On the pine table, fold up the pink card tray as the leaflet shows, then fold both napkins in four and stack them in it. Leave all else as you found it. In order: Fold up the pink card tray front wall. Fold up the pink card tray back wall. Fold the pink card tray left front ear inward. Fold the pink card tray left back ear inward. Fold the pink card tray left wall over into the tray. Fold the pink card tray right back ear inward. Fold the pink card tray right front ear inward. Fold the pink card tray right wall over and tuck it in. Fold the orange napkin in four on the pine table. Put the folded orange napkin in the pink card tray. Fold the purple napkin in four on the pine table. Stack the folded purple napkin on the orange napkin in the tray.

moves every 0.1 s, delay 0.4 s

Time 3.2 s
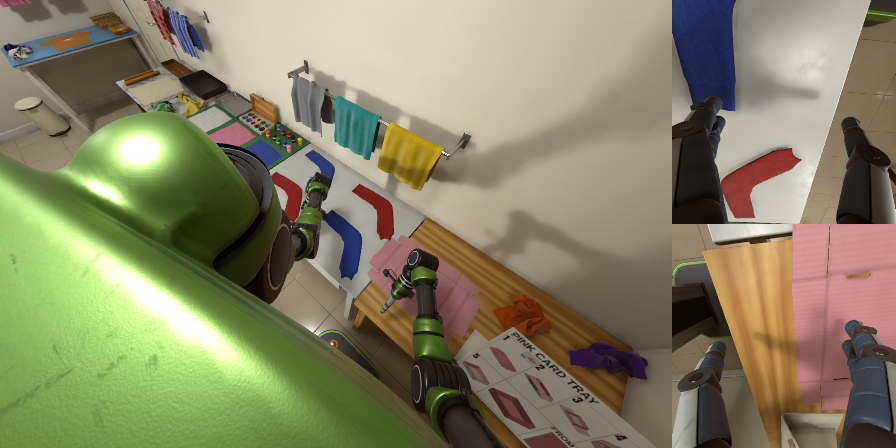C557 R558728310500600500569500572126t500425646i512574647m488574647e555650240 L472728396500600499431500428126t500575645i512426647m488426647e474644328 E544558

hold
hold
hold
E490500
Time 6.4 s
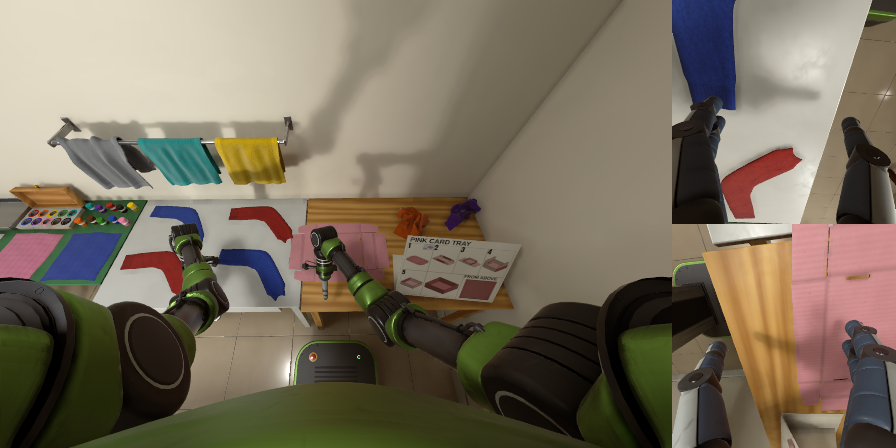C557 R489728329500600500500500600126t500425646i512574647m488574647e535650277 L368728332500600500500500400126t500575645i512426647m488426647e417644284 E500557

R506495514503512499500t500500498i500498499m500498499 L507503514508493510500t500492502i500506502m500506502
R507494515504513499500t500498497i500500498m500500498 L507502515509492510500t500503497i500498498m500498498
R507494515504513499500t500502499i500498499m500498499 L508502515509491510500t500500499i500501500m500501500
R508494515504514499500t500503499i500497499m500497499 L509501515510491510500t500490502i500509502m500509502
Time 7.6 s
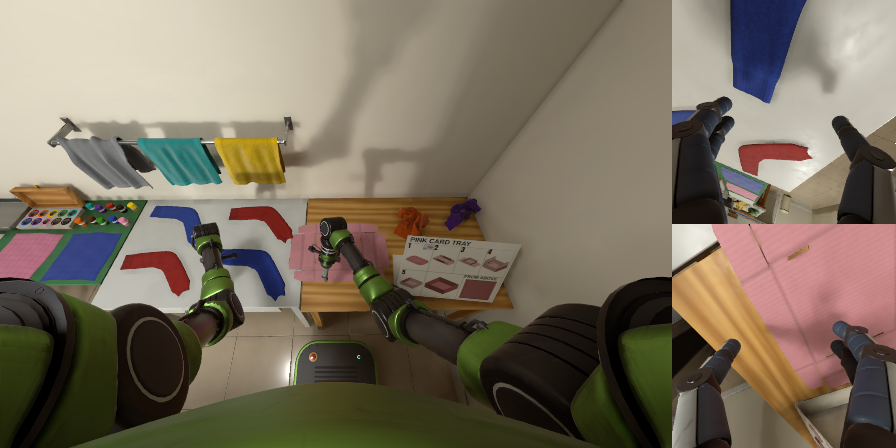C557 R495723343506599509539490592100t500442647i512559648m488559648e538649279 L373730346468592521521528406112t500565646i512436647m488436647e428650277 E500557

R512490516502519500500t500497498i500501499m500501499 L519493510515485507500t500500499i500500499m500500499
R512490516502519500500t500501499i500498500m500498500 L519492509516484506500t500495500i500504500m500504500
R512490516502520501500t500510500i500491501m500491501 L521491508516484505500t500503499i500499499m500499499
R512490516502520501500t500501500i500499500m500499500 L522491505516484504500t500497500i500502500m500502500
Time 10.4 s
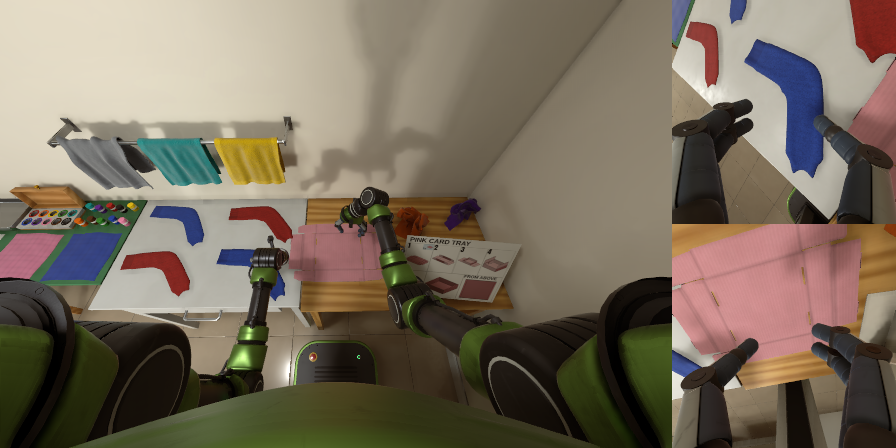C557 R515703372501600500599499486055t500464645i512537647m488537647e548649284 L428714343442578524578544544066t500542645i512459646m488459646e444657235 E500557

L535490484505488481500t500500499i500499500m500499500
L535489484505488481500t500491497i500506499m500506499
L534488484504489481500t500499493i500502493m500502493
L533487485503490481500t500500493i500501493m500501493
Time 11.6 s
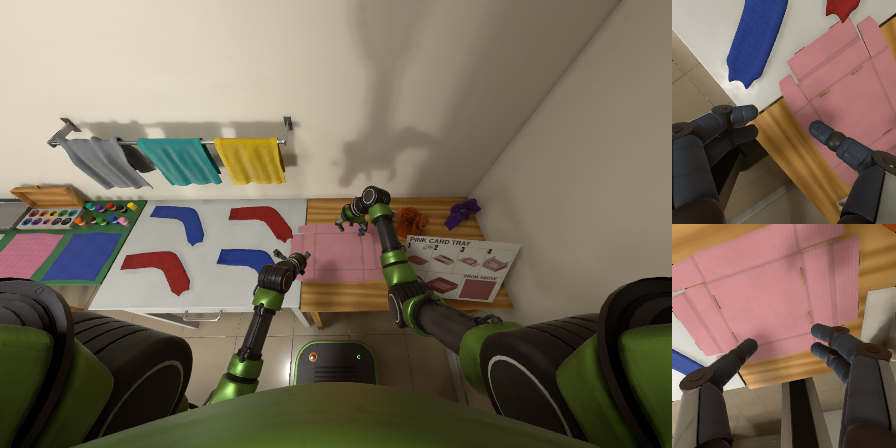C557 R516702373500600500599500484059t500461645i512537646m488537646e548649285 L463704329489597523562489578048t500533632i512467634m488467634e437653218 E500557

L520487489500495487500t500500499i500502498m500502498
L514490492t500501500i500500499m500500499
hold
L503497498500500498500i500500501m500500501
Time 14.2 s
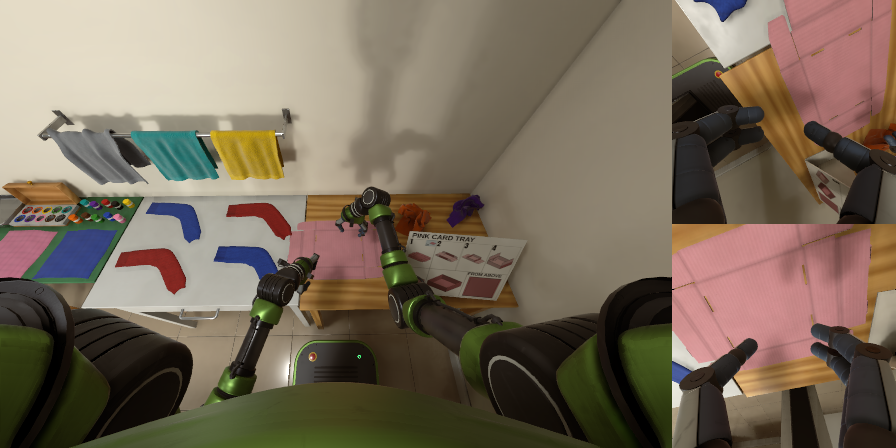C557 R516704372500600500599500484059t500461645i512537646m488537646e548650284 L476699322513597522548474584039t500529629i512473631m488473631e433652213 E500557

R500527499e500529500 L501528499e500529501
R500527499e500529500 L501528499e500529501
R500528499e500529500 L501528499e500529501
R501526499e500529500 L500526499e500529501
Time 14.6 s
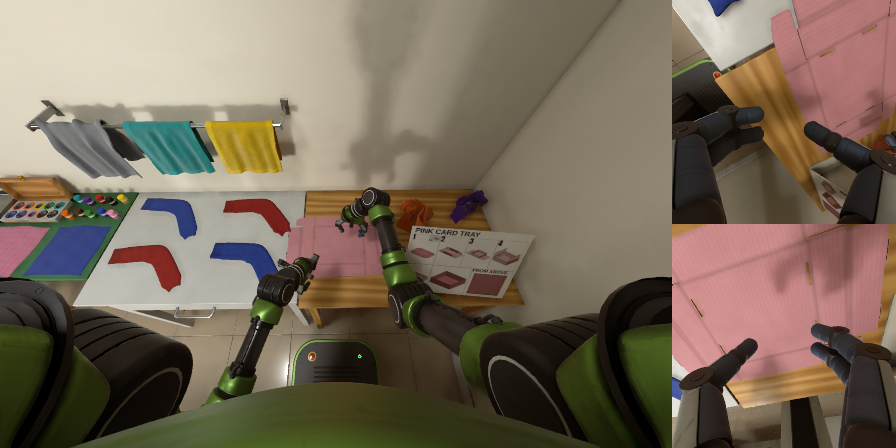C557 R516704372500600500599500484059t500461645i512537646m488537646e548650285 L476699322513597522548474584039t500529629i512473631m488473631e433652213 E500557

R501522499e500529500 L500522499e500529501
R501515499e500522500 L500514499e500522501
hold
R500502500
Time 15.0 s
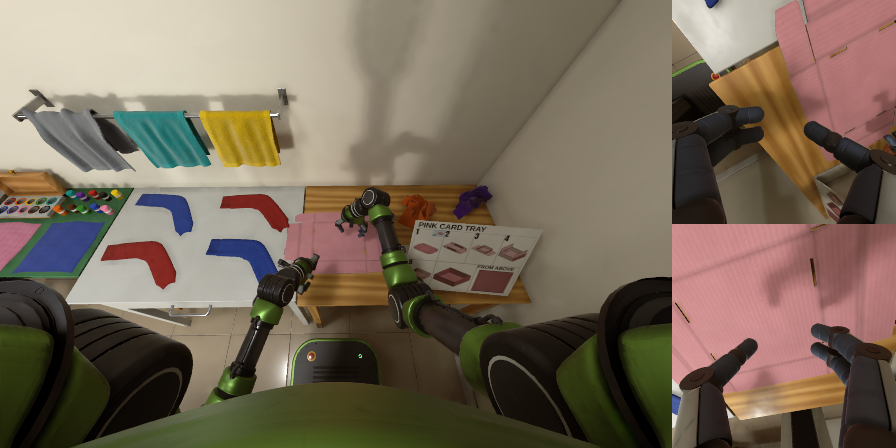C557 R516704372500600500599500484059t500461645i512537646m488537646e548650284 L476699322513597522548474584039t500529629i512473631m488473631e433652213 E500557

L500501499
hold
R500500499
hold
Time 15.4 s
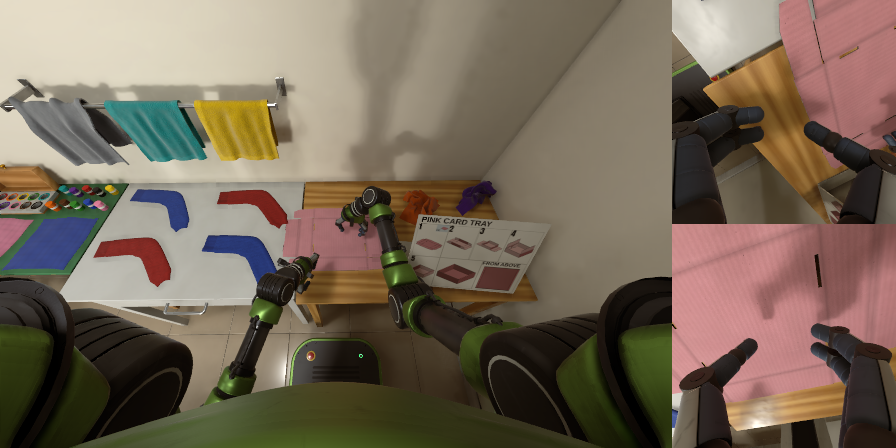C557 R516702372500600500599500483059t500461645i512537646m488537646e548649284 L476697322513597522548474584039t500529629i512473631m488473631e433650213 E500557

R500501499
R499505499 L501502498501500500500
R499511499 L502504496502500499500
R498516499 L503506493503500498500
R498518499 L504508492504500497500
R497519499 L505510490505500497500
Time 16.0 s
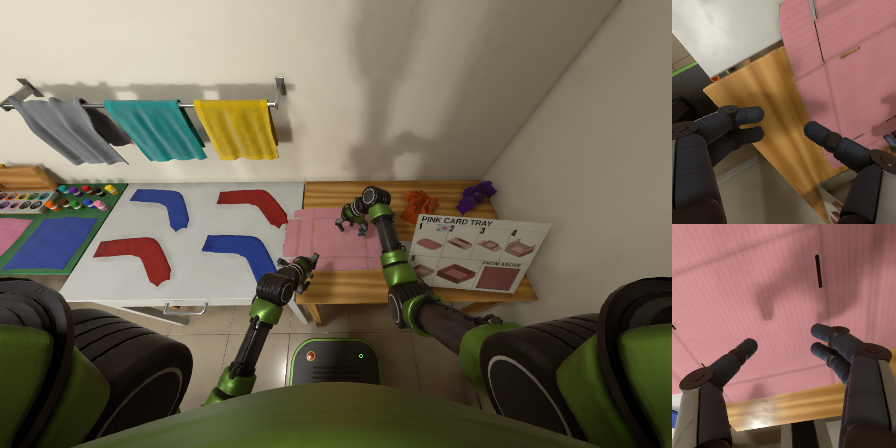C557 R516702373500600500599500484059t500461645i512537646m488537646e548649285 L476697322513597522548474584039t500529629i512473631m488473631e433650213 E500557

R498518499 L505512489506500497500
R498514499 L506513489507500497500
R499510499 L505513488507500496500
R499506499 L506513488507500496500
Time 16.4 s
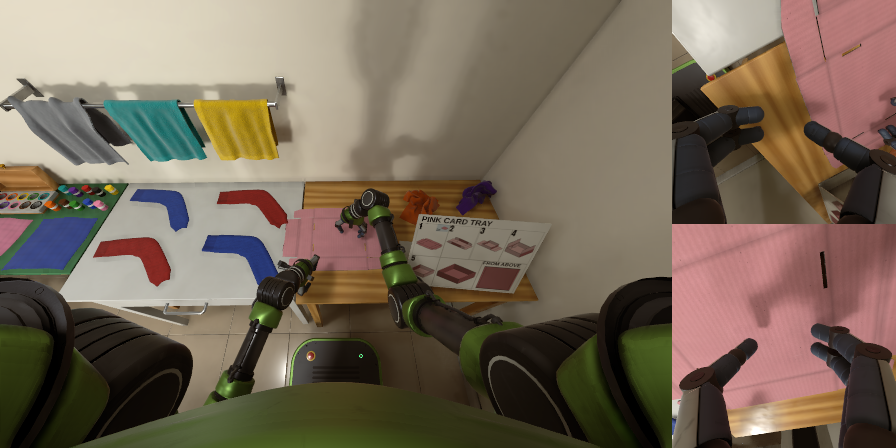C557 R515707373500600500599500484059t500461645i512537646m488537646e548649285 L477699321515596525547470583039t500529629i512473631m488473631e431649210 E500557

R500505499 L505512488506500496500
R500504499 L505512489506500497500
R500504499 L505511490506500497500
R500504499 L505509492505500497500
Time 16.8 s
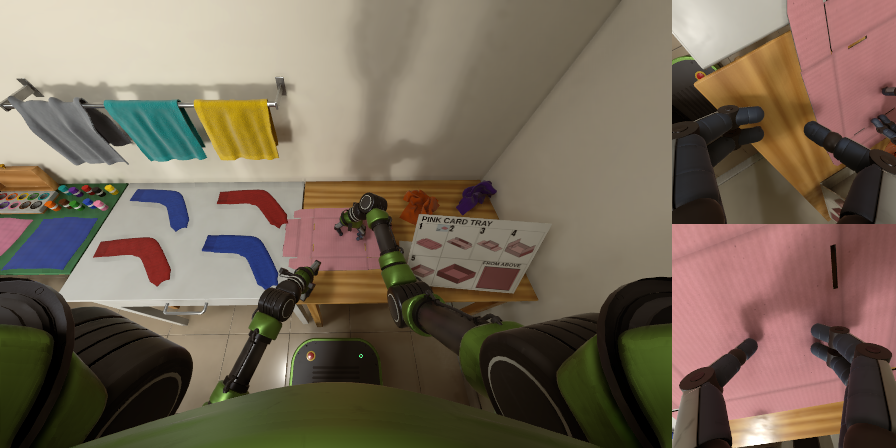C557 R515712373500600500599500483059t500461645i512537646m488537646e548648285 L479703318518593532546463581039t500529629i512473631m488473631e428646205 E500557

R501505499 L504507493504500498500
hold
R501505499 L501503497501500499500
L501501499
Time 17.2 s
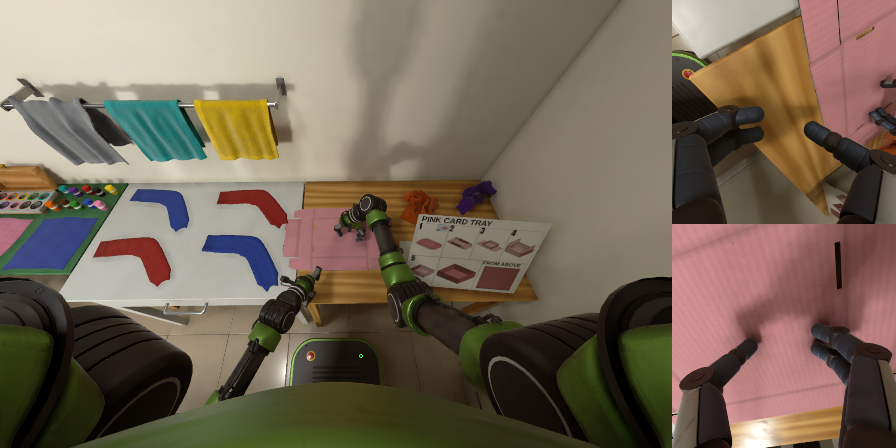C557 R514713373500600500599500483059t500462645i512538646m488538646e547648285 L480707315522590538545456578039t500529629i512473631m488473631e424644204 E500557

hold
hold
Rt500499501i500500501
Rm500500501
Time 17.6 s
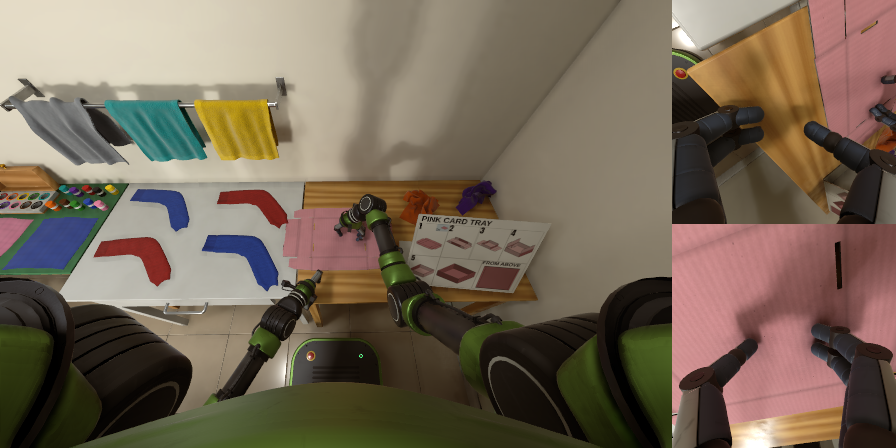C557 R514713373500600500599500483059t500462645i512538646m488538646e548648286 L481708314523588541544453577039t500529629i512473631m488473631e422644204 E500557

hold
L500500502
hold
Rt500498500
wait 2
R501505496 L502501502
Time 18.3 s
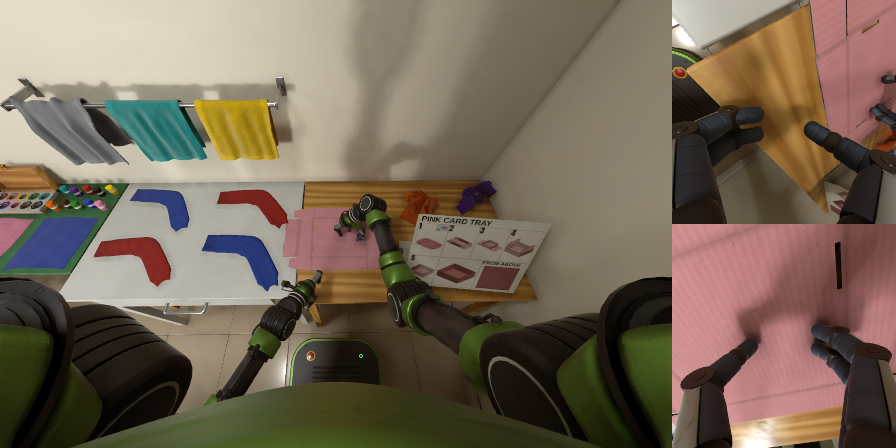C557 R514713373500600500599500483059t500462646i512538647m488538647e548648286 L481708314524588541544453577039t500529629i512473631m488473631e423644204 E500557

R501505493 L504503504
R500505488 L506504505
R500505483 L506505505
R500505478 L506505505
R500505476m500501500 L505505505
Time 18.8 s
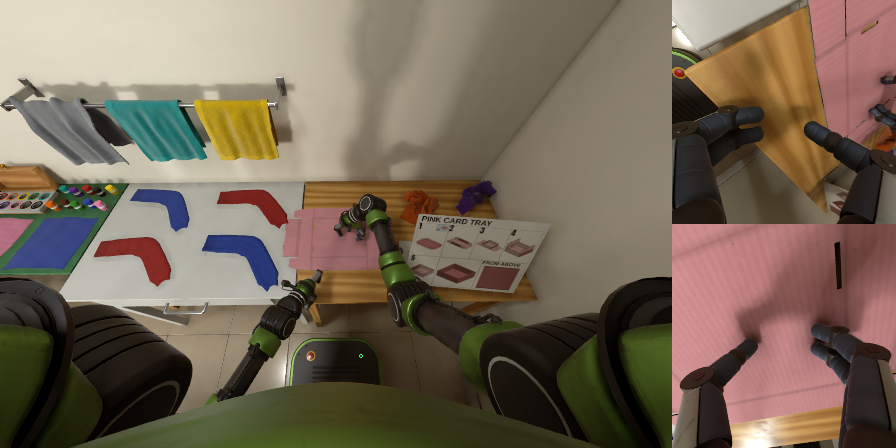C557 R514713373501600500599499483059t500461645i512537647m488537647e548649286 L481709315524588541544453577039t500529629i512473631m488473631e423645205 E500557

R500505475i500501500 L506505506
R501505475 L505505506
R501505476 L504504504
R501504478t500501500 L502504502
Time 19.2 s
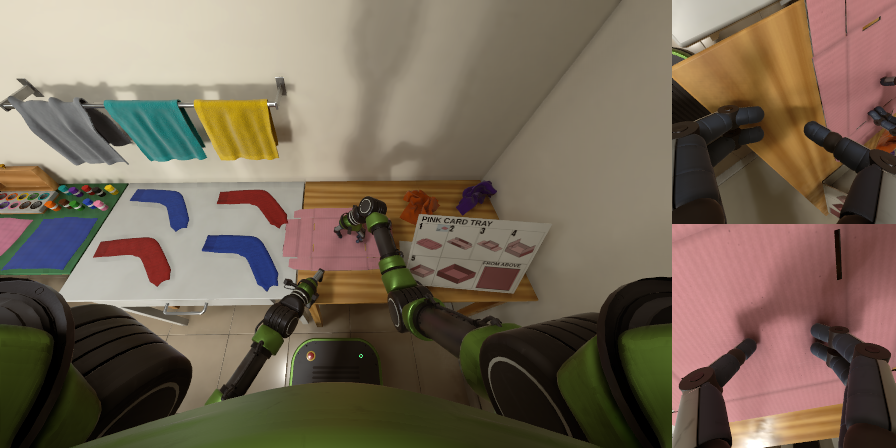C557 R514713369501600501599499484060t500460646i512537647m488537647e548651280 L483710316524588540544453577039t500529629i512473631m488473631e423646207 E500557

R501504480 L501504500
R501504483
Rt500501500i500501500 L501503499
R500504492t500501500 L501503499
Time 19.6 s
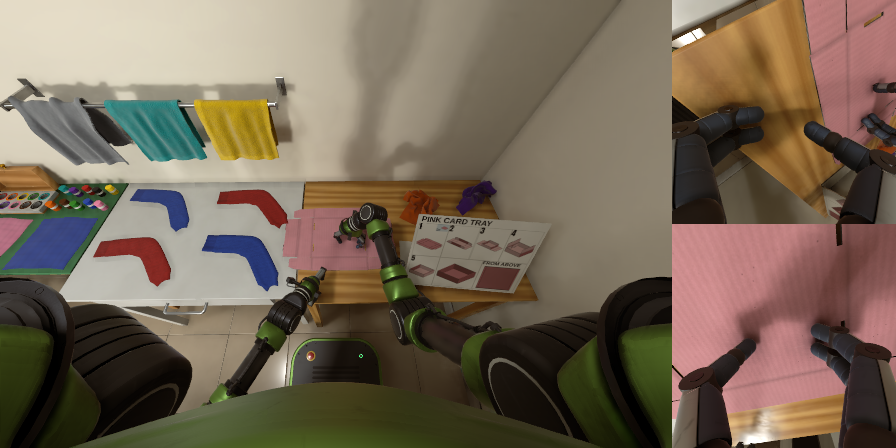C557 R514713363500600501599500484060t500460646i512537647m488537646e549653274 L484712318524588540544453577039t500529629i512473631m488473631e424647209 E500557

Rt500502500 L500504499
L500503499
L500502499
Rm500501501
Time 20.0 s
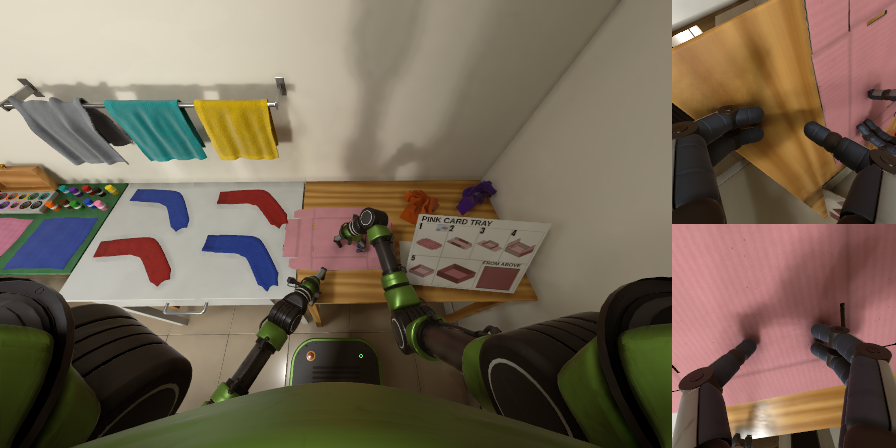C557 R514713359500600501599500484060t500460645i512537647m488537646e549654271 L484713318524588540544453577039t500529629i512473631m488473631e424647209 E500557

Li500499499m500500499
Lm500499499
hold
hold
R502504501t500501501 L501500505
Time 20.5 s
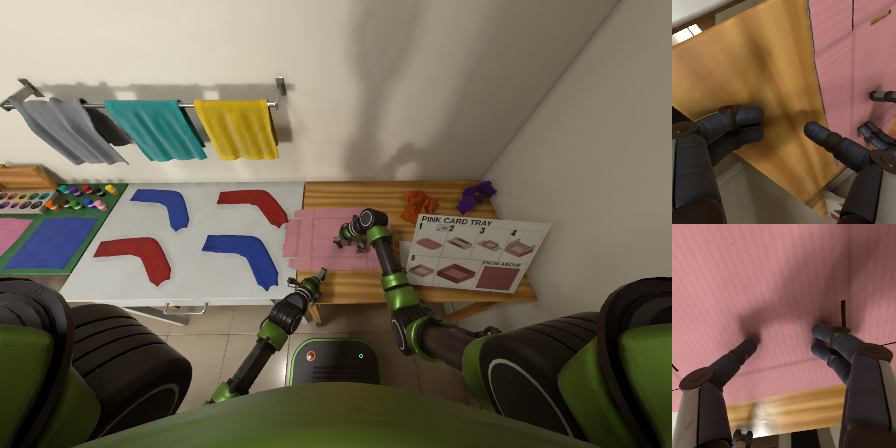C557 R514713358500600500599500484060t500461645i512538646m488538647e549654271 L484714318524588540544453577039t500529629i512473630m488473630e424647210 E500557

R502504504 L501500511
R503504510 L501500517i500499501m500499501
R503504515i500499500 L501500520
R503505518m500499500 L501500521
R503505519t500499500 L500501521
R503505519 L500501520m500501500
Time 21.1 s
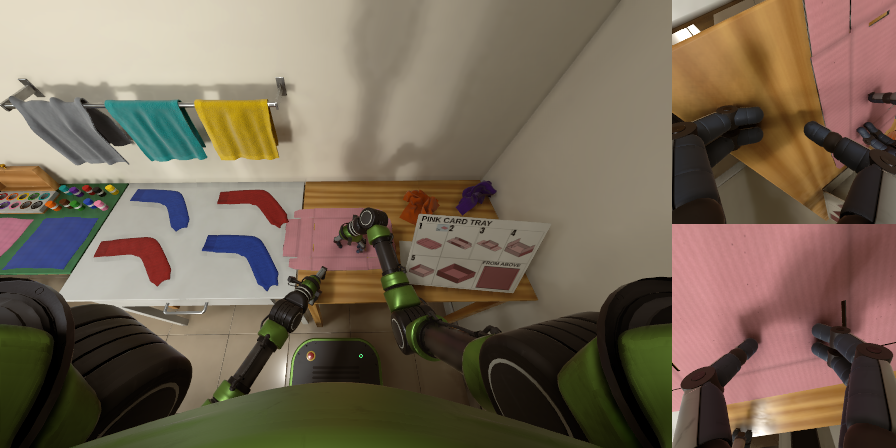C557 R514713360500600500599500484059t500462646i512538646m488539647e549653273 L485714321524588540544453577040t500529629i512472630m488472630e426648212 E500557

R503504518 L500501520i500501500
R503504517 L500501520
R503504514t500499500 L501501519
L501500516
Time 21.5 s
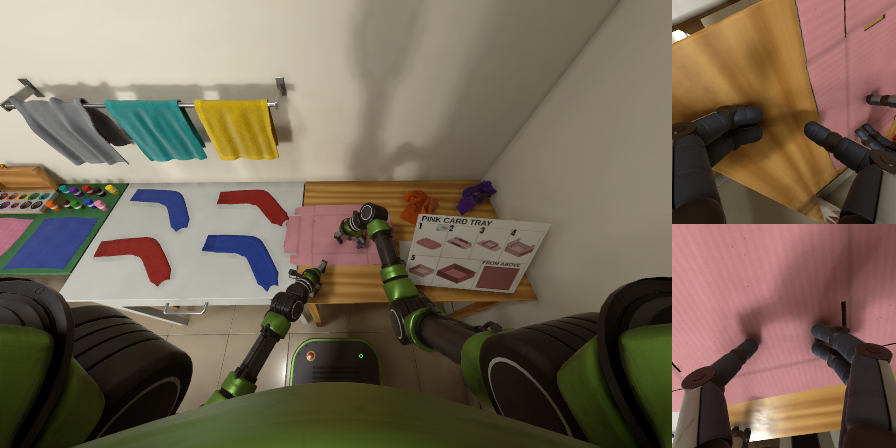C557 R514713365500600500599500484059t500462646i512538646m488538647e549652278 L484714327524589540544454577040t500529629i512471631m488471631e431651215 E500557

R502504504 L501500511
Ri500501501 L501500507
L501500505
R501504500 L501501505
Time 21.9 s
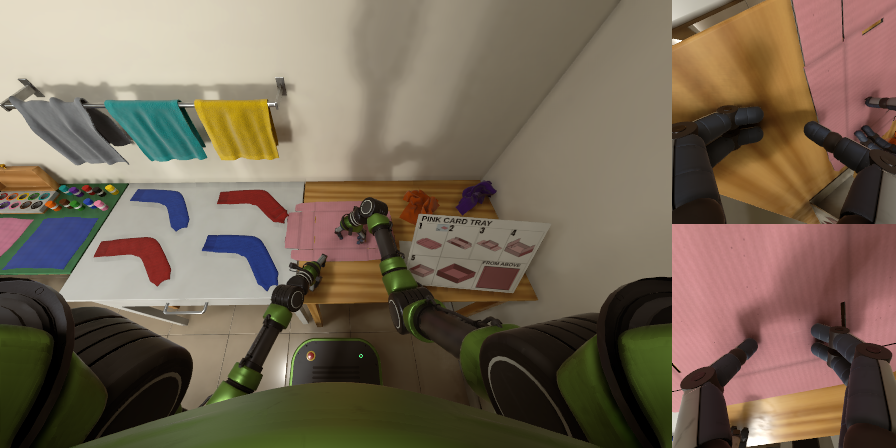C557 R515713370500600500599500484059t500461646i512537646m488538646e548650283 L484714333523589540544454577039t500529629i512472631m488472631e434652219 E500557

L500501505
L500501505
L501500504
L501500503
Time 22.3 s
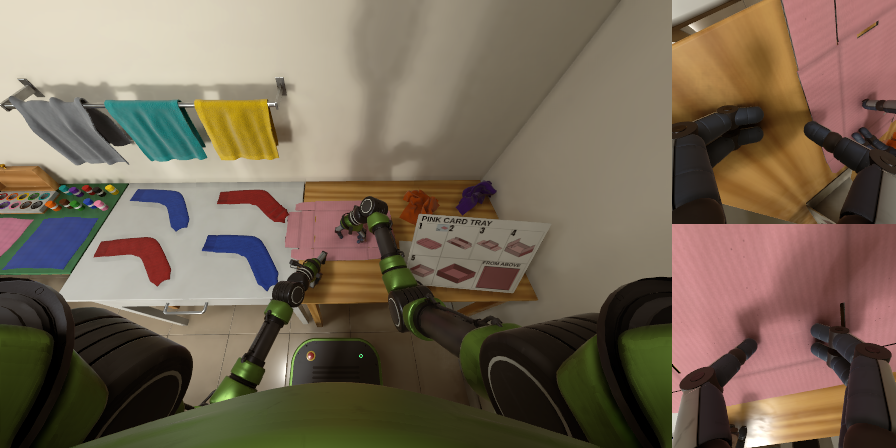C557 R515713371500600500599500483059t500461646i512537647m488538647e548650283 L484714335523588540544453577039t500529629i512472631m488472631e435653221 E500557

hold
hold
Ri500502501
hold
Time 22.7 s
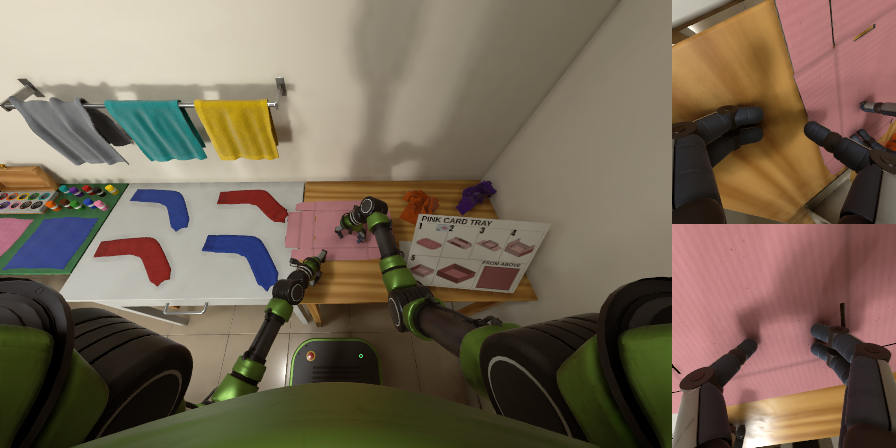C557 R515713371500600500599500483059t500461646i512537647m488538647e548650283 L484714337523589540544454577039t500529629i512472631m488472631e435653222 E500557

hold
R501501500i500502500 L501501502
R501498500 L501501504m500501500
R501494501 L501501506
R500491503i500502500 L501500506
R500491512i500499500 L501500506i500500501
R500495521i500499500 L500500506
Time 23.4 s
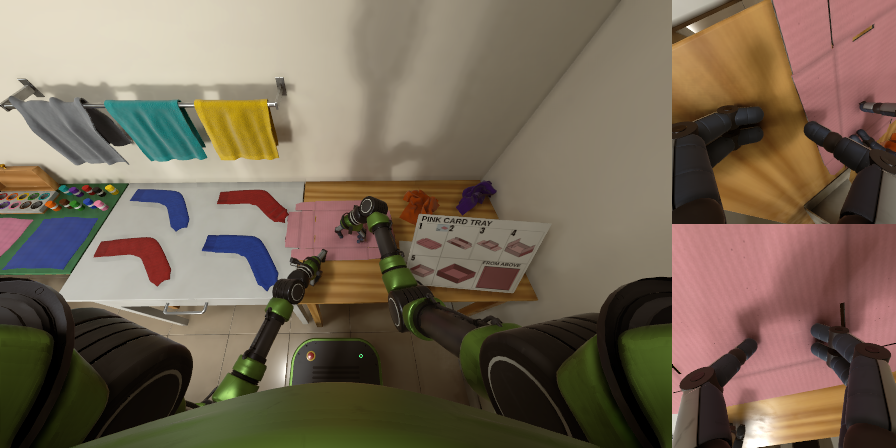C557 R515713371501600500599499484059t500461646i512538647m488538647e548650283 L484714337523589540544453577039t500529629i512472631m488472631e436654222 E500557

R500498529 L500500506
R500499532 L500500507m500499500
R500501525 L501500507
R500504515 L501500507
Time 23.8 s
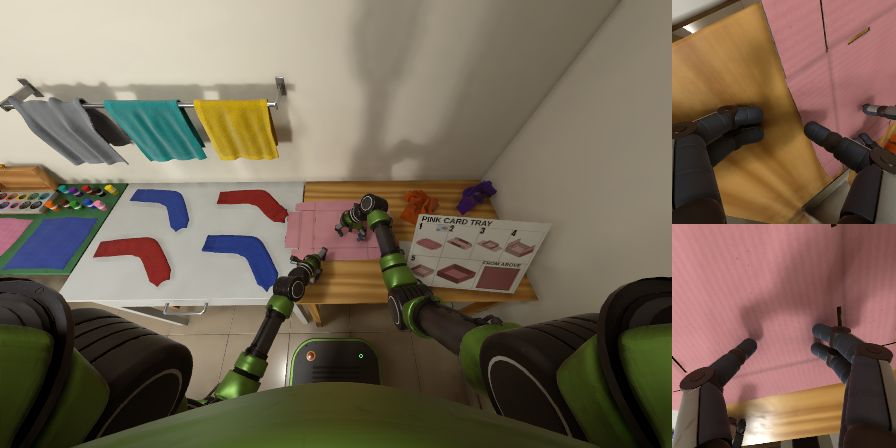C557 R515711372500600500599500484060t500461646i512539647m488538647e548649284 L484714339523589540544454577039t500529629i512472631m488473631e436654223 E500557

R500506506 L501501506
R500507502 L500501506
R500507501 L500501506i500501500
R500507502 L500500506
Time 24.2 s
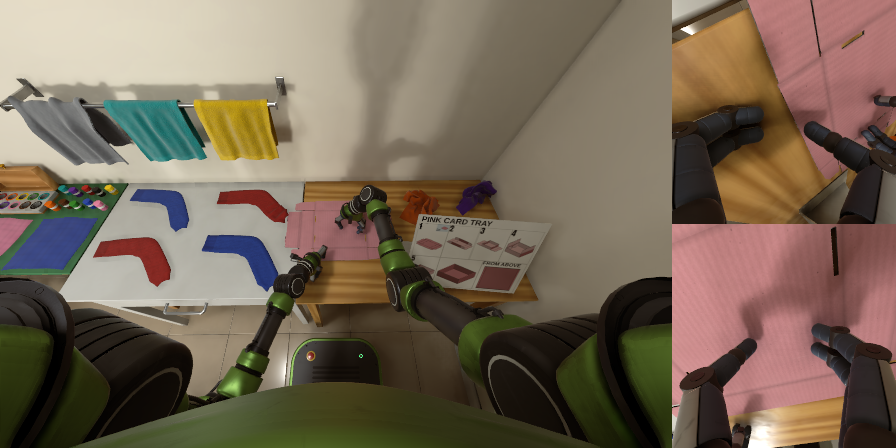C557 R515711382500600499599500484060t500461646i512538647m488538647e547643294 L484714341523589540544454577039t500529629i512472631m488472631e437654225 E500557

L501500505
hold
L501501503i500500499
Ri500499500 L501501504
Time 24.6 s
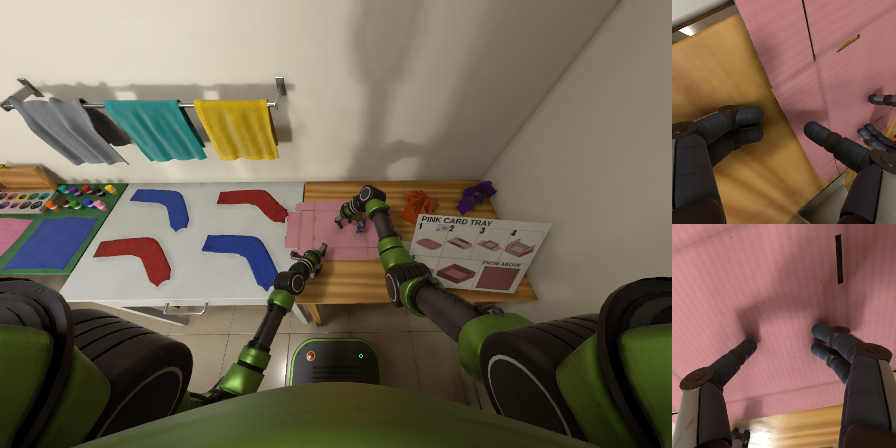C557 R515713383500600500599500483060t500461646i512538647m488538647e546642297 L484714344523589540544454577039t500529629i512473631m488472631e438655227 E500557

L500501505i500499499
Rt500501500 L500500505i500499500
Rt500501500 L500500505
L500500506
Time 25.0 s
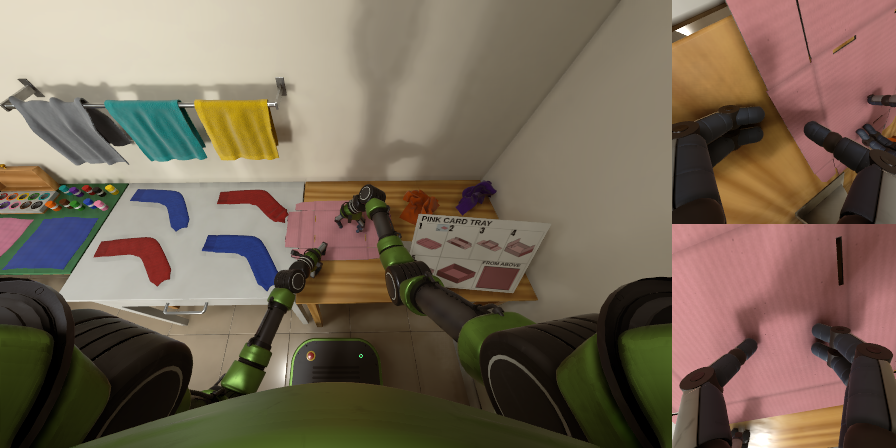C557 R515713384500600500599500483060t500461646i512538646m488538647e546642297 L484714345524588540544453577039t500529629i512473630m488472631e439655228 E500557

Ri500498500 L501500506
Rm500499500 L501500506
Lm500501500
Rt500500501 Li500499501
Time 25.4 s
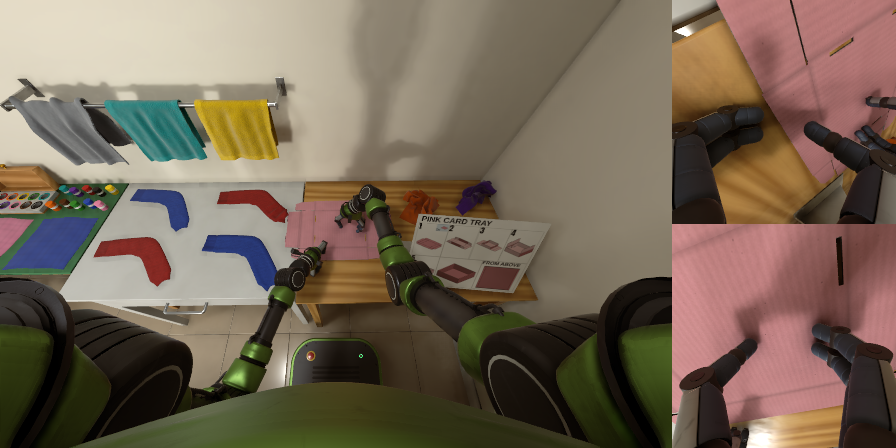C557 R515713384500600500599500483060t500461645i512538646m488538646e546642297 L484714346524589540544454577039t500529629i512472630m488472630e439655229 E500557

Rt500500501
Rt500499500
Rt500499500i500498501
Lm500499500
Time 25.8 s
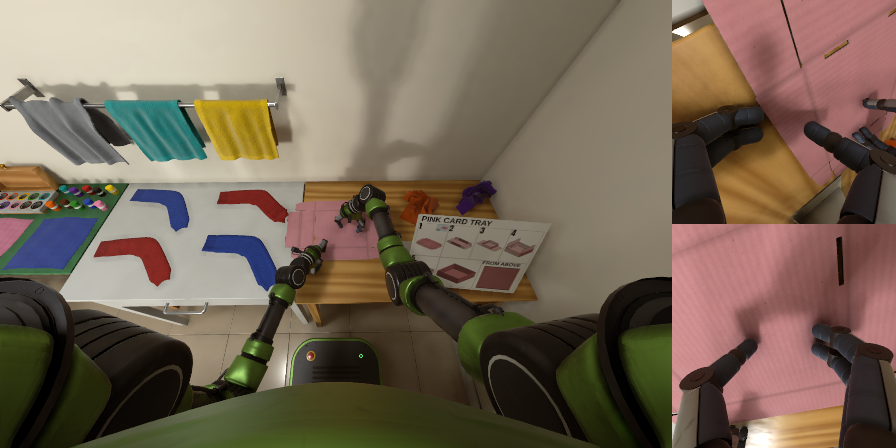C557 R515713384500600500599500483060t500461645i512538646m488538646e546642297 L484714348524589540544453577039t500529629i512472630m488472630e440656231 E500557

R501505498i500498501m500499501 L500501500499500501500
L501501499497500502500
Rt500501500 L501502499494500503500
Rt500501500 L501502498493500504500
L501502498492500505500
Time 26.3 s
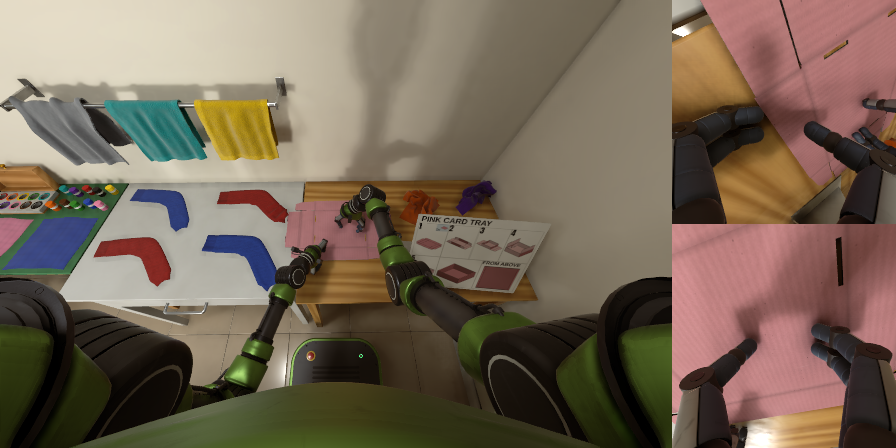C557 R515713384500600500599500483060t500461645i512538647m488538646e546642297 L484714348523589540544454577039t500529629i512472631m488472630e440656231 E500557

L501502499491500505500
L501503500491500506500
R501505498500500501500 L500503500490500506500
L500503501490500506500i500500499
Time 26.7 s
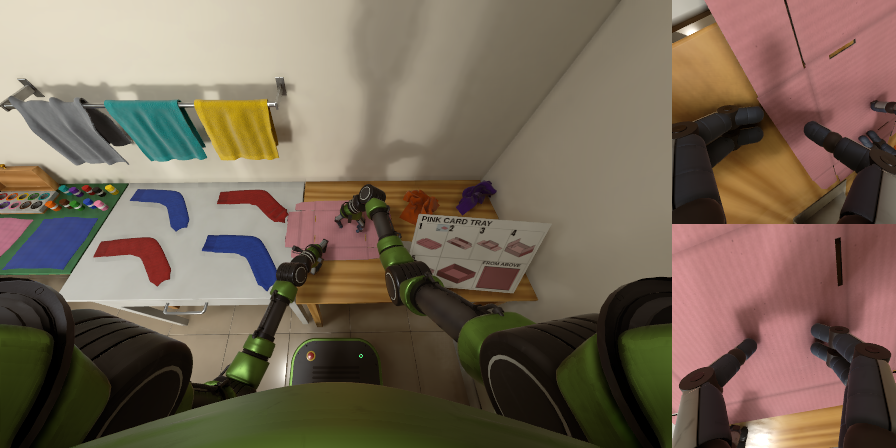C557 R515713384501600500599499483059t500461645i512537647m488537647e546642297 L485715347520592534546461580040t500529629i512472631m488472630e440656233 E500557

Ri500499500 L500503500490500506500
L501502501491500505500
L500502502
Rt500501500 L500500503
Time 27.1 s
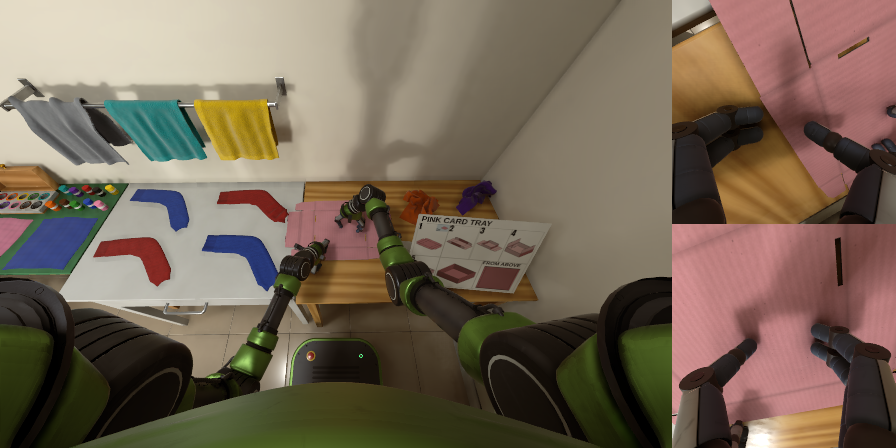C557 R515713384501600500599499483059t500461645i512537647m488537647e546642297 L484716347514596524548472583040t500529629i512472631m488472630e441657238 E500557

L500500503
L500500503
Rm500501500 L500500503
hold
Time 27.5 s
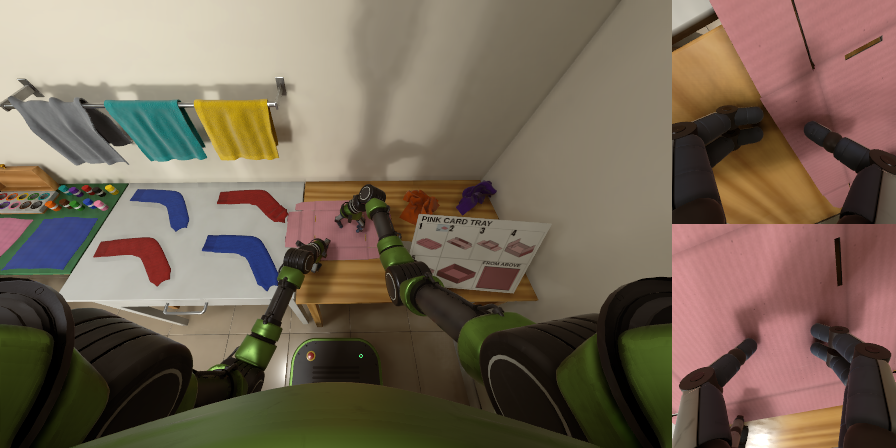C557 R515713384501600500599499483059t500461645i512537647m488537647e546642297 L484717347509598516549481585040t500529629i512472630m488472630e443657242 E500557

L500499502
Ri500500501
Li500501500
Rt500501500 Li500502500
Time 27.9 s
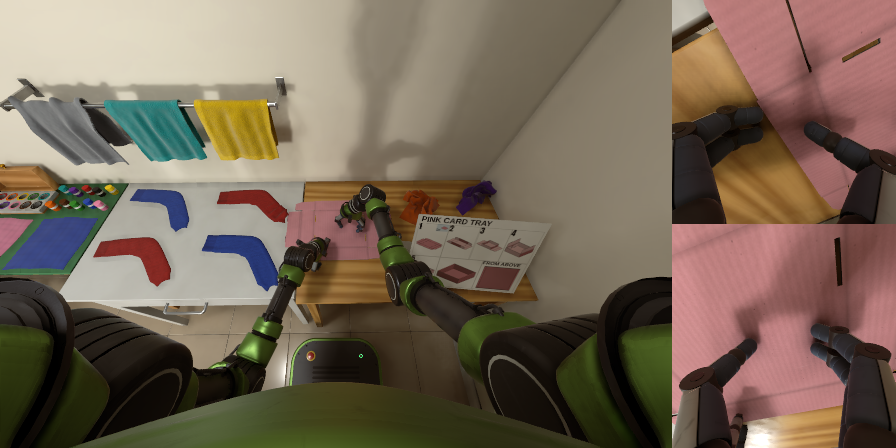C557 R515713384500600500599500483059t500461645i512537647m488537647e546642297 L484717348509598516549481585040t500529629i512472630m488472630e443657243 E500557

hold
Li500503500
L501500501
L501499502
Ri500501500 L501498502i500504500
L500497502
L500496501
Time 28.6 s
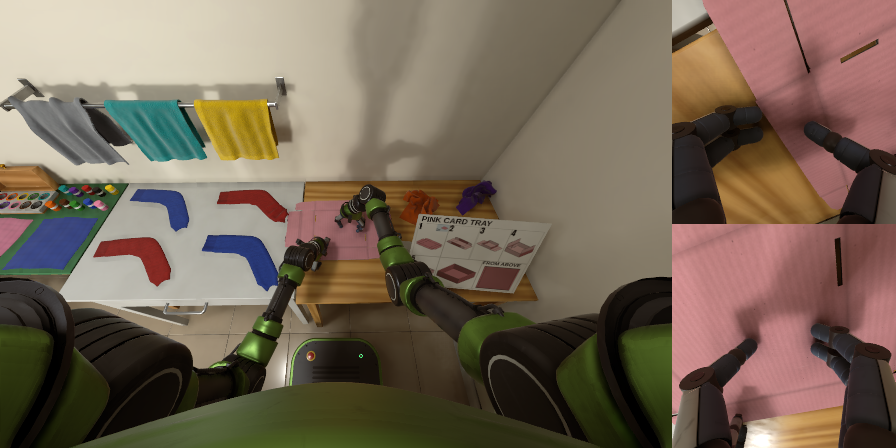C557 R515713384500600500599500483059t500461645i512537647m488537646e546642297 L484717349509598516549481585040t500529629i512471631m488472630e443657243 E500557

L500495501i500505499
L501494501
L501493501i500506498
Rt500500501m500501501 L501493501
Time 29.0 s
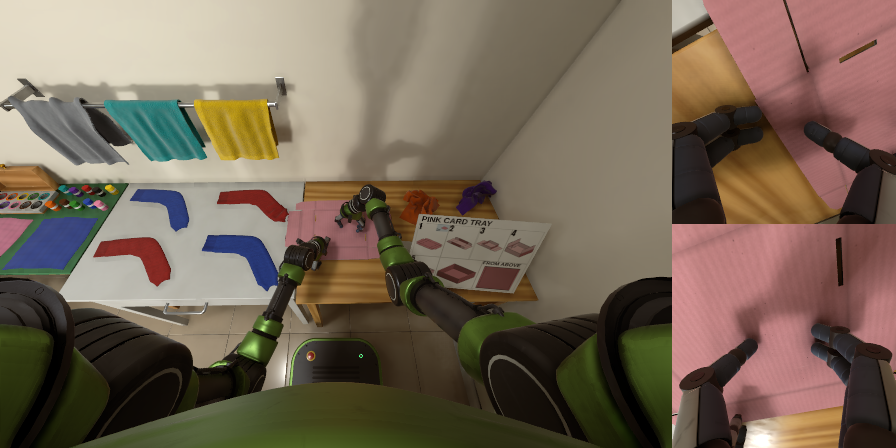C557 R515713384500600500599500483059t500462645i512538646m488538646e546642297 L484716349509598516549481585040t500529629i512470632m488472630e443657243 E500557

L500493500i500499499
L500492501i500497500
L500492501
L500494501
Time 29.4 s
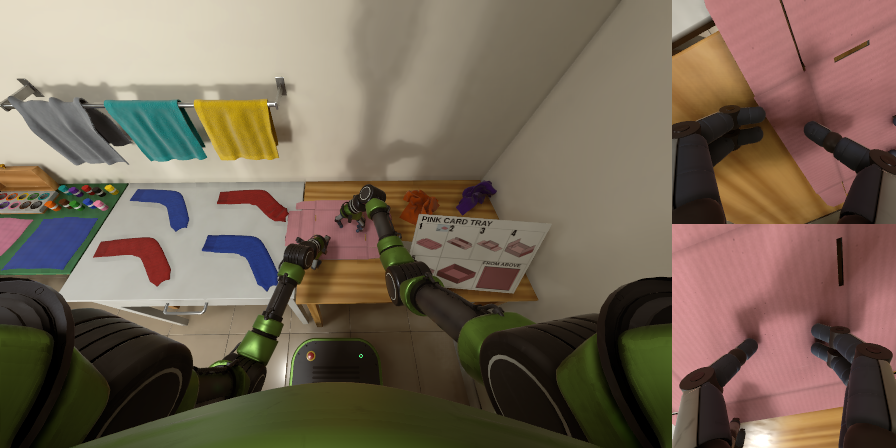C557 R515713384500600500599500483059t500462645i512538646m488538646e546642297 L484714349509598516549481585038t500529629i512475630m488472630e443657244 E500557

Ri500500501
hold
hold
Rt500499500
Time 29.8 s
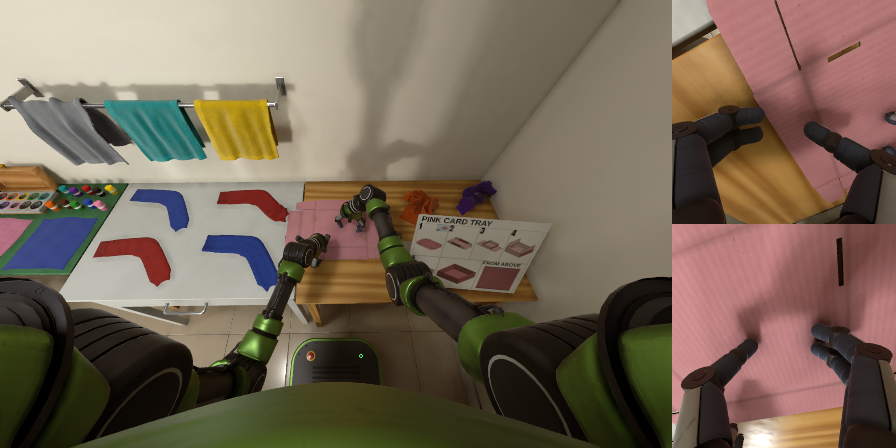C557 R515713384500600500599500483059t500462646i512538646m488538646e546642297 L484712350509598516549481585039t500529629i512473630m488472630e444657244 E500557

hold
Rt500499499
Rm500502500
Ri500501500
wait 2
R499500497t500497501i500504501m500505501 L501499495
R497495497t500495501i500506501m500507501 L501499491
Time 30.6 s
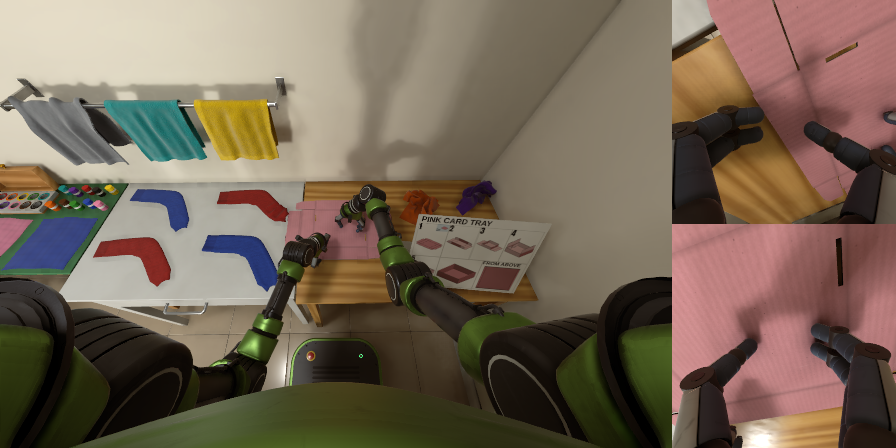C557 R515713384501600500599500483059t500461645i512537647m488537647e546642297 L484712350509598516549481585039t500529629i512473630m488472630e444657244 E500557

R495490497t500493501i500508501m500509501 L502500487500501500500
R494486498t500496500i500507500 L502500484501502500500
R494488499t500496499m500504499 L502499481501503500500
R494492499500498500500t500495499i500504499m500504499 L502500478501503499500
R494497499 L503500476500503499500
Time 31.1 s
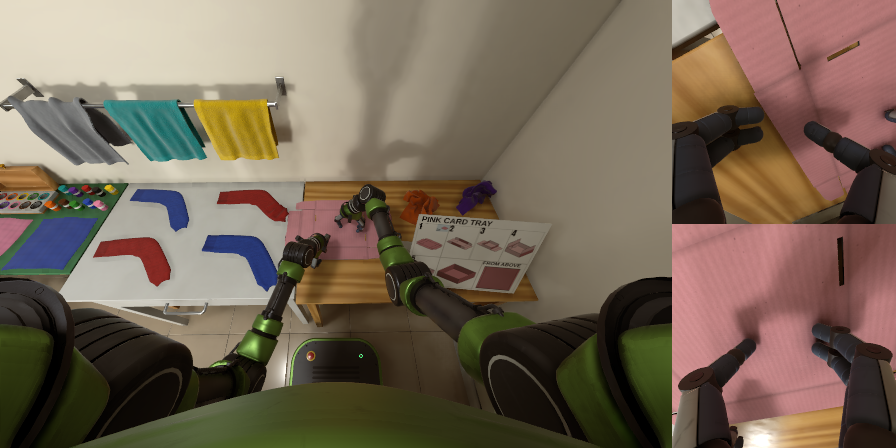C557 R515713383500600500599500483064t500459646i512540647m488540647e546642296 L485712349509598516549481585039t500529629i512473630m488472630e443657243 E500557

R494498500500497500500t500495500i500504500m500503500 L503500475500503499500
R495499500500497500500t500496500i500504500m500503500 L504500474500503500500
R495499500500497500500m500503500 L504499474501503500500
R495499499500497500500t500496500i500505500m500505500 L504500474501503500500
